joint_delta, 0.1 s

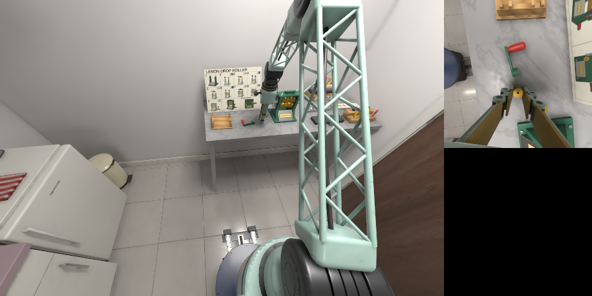R joints 12 52 89 0 39 -87, 886 -181 35, 0 0 -100, 97 -26 0, 26. Torso joints 166. Base. Camera 57 201 741, 64 -8 -76, -12 -99 0

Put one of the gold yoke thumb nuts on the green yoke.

R503486495500521480491 B500500500
